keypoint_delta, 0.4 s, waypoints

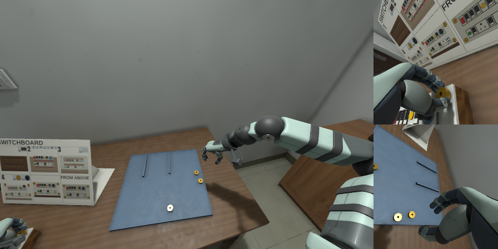R 107 440 348, 0 100 -1, -87 0 49, 35, tips 13 15 104, 20 63 105, 5 63 105, -9 34 56. L -579 560 129, -10 99 8, 63 12 -77, 17, tips 12 -24 104, 20 -52 105, 5 -54 105, -9 -36 47. Base. Camera 1410, 0 59 81, 100 0 0

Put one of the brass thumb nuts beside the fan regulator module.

R500500500496499501504499497t500500500i500499500m500499500r500500498 L488502508513497496532505473t502483495i499508498m500508497r500501500 B500500500
